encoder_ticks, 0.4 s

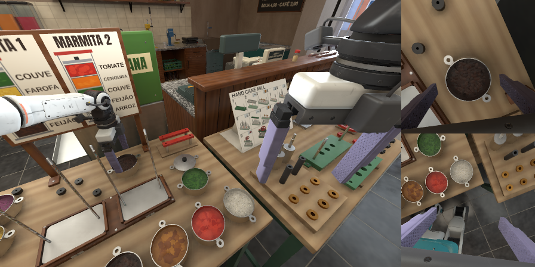R joints 132 47 -98 118 -54 97 -108, 327 -178 329, 0 0 -100, 0 -100 0, 128. L joints 98 30 -125 50 -64 72 -65, 611 329 77, 0 0 -100, 98 19 0, 128. Torso joints 365. Base. Head 0 37. Camera 157 0 548, 80 0 -61, 0 -100 0
3555,2583,934,3395,1438,3150,814,128,3168,2387,631,2618,1320,2869,1310,128,365,0,0,2048,2047,2472

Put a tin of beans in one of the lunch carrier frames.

3555,2583,934,3395,1438,3150,814,128,3131,2379,633,2600,1315,2843,1305,128,365,0,0,2048,2046,2472
